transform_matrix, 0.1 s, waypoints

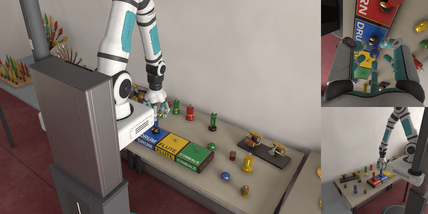R 370 52 141, 0 2 -100, 80 -60 -1, 52, tips 0 -34 146, 32 -11 147, 20 27 147, -20 27 146, -32 -11 146. Base. Camera -527 -656 905, 67 51 -53, 60 -80 0
matrix: 0.596 0.803 0.003 0.370 0.803 -0.596 0.025 0.052 0.021 -0.012 -1.000 0.141; gripper: 0.052; thumb: 0.000 -0.034 0.146; index: 0.032 -0.011 0.147; middle: 0.020 0.027 0.147; ring: -0.020 0.027 0.146; little: -0.032 -0.011 0.146
base: 0.000 0.000 0.000

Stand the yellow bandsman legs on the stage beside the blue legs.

matrix: 0.664 0.747 0.004 0.377 0.747 -0.664 0.023 0.068 0.020 -0.012 -1.000 0.173; thumb: 0.000 -0.033 0.146; middle: 0.020 0.027 0.146
